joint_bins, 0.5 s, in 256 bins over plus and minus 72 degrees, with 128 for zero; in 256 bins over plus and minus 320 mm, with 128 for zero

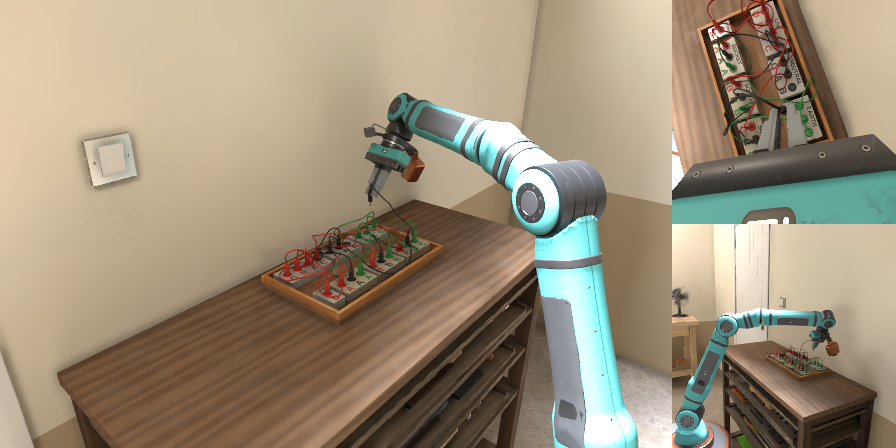R joints 12 18 72 31 99 72, 810 -44 170, -6 53 -85, 99 14 2, 11. Base. Camera -186 695 632, 77 -48 -41, -54 -84 -1

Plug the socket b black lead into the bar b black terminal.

127 130 127 129 129 127 1 128 128 128
